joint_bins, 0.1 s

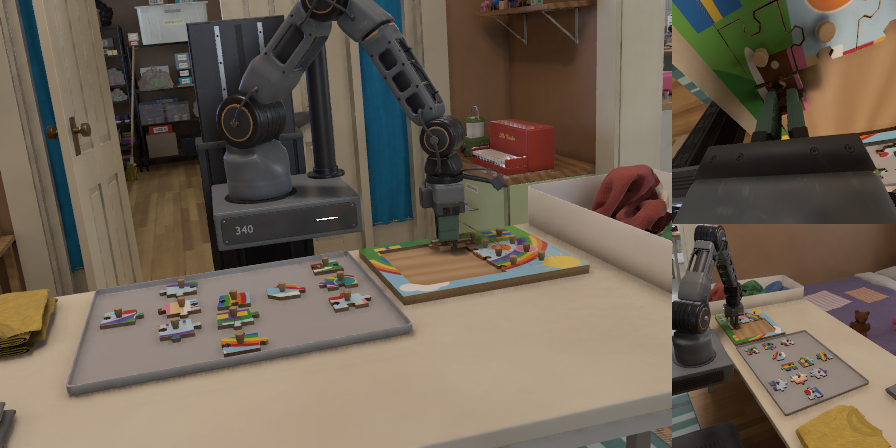R joints -52 36 113 0 31 -29, 331 332 40, -1 0 -100, 99 -14 -1, 11. Torso joints 485. Base. Camera 1554 -85 424, -95 16 -26, 19 98 -9

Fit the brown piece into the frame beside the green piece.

128 129 128 128 127 128 0 128 128 128 128
